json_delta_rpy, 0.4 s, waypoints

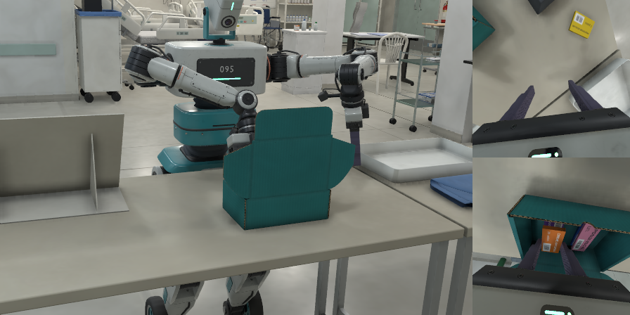R 589 -60 68, 52 0 -85, 0 100 0, 49. L 484 302 121, -11 25 -96, -85 47 22, 89. Base. Camera 1892 -666 607, -89 36 -29, 37 93 3

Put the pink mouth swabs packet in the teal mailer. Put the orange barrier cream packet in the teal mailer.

{"right": {"position": {"x": -0.7, "y": -1.9, "z": -34.0}, "rotation": {"roll": 0.1, "pitch": -0.6, "yaw": -0.1}, "grip": 0.50}, "left": {"position": {"x": -57.7, "y": 44.4, "z": 0.0}, "rotation": {"roll": 7.4, "pitch": -3.9, "yaw": 23.0}}, "base": {"forward": -0.6, "left": 0.0, "turn_left": 0.0}}
